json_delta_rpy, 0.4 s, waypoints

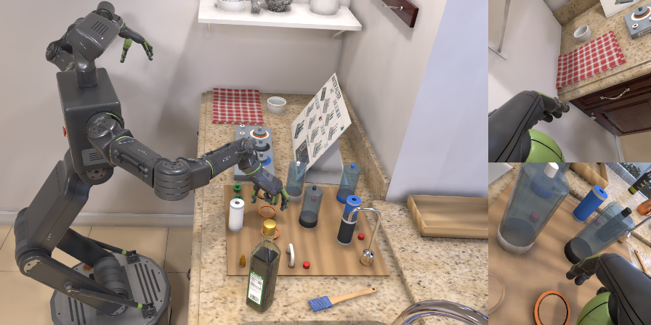R 498 -419 57, 0 1 -100, 81 -58 -1, 82, tips 15 -2 125, 24 95 126, 6 96 125, -10 41 66, -22 39 59. L 259 402 251, 0 -1 -100, -100 0 0, 96, tips 15 12 123, 21 -106 124, 4 -106 125, -13 -107 122, -28 -104 102. Base. Camera -95 -1439 1022, 36 74 -57, 92 -39 7

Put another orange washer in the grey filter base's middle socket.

{"right": {"position": {"x": -0.2, "y": -1.7, "z": -1.4}, "rotation": {"roll": -0.3, "pitch": 0.1, "yaw": -0.1}, "thumb": {"thumb_x": -0.1, "thumb_y": 0.0, "thumb_z": 0.0}, "index": {"index_x": 0.0, "index_y": 0.2, "index_z": 0.0}, "middle": {"middle_x": 0.0, "middle_y": 0.2, "middle_z": 0.0}, "ring": {"ring_x": 0.0, "ring_y": 0.0, "ring_z": 0.2}, "little": {"little_x": 0.2, "little_y": 0.0, "little_z": 0.0}}, "left": {"position": {"x": 0.1, "y": 0.3, "z": -0.2}, "rotation": {"roll": -0.1, "pitch": 0.1, "yaw": 0.0}}}
